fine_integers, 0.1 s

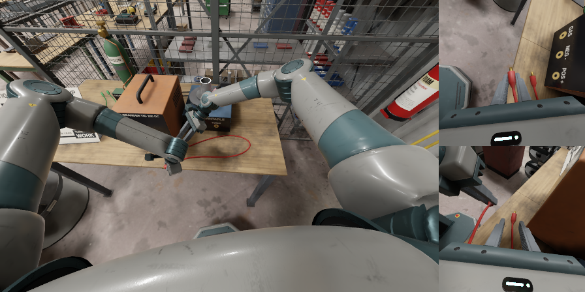R 608 113 102, -21 66 -72, 96 29 -1, 40. L 496 185 59, 29 37 -89, 91 18 37, 20. Base. Head -9 55. Camera 129 -11 707, 56 -9 -82, -16 -99 0
60777,11293,10159,-14623,-19719,-5863,3957,49573,18472,5863,18599,24142,7509,2047,0,0,0,-1613,9612

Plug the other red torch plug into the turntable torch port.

60959,12414,6830,-15045,-19251,-6275,3957,49804,18495,5863,18476,24032,7569,32,-17,-4,-1,-1613,9611
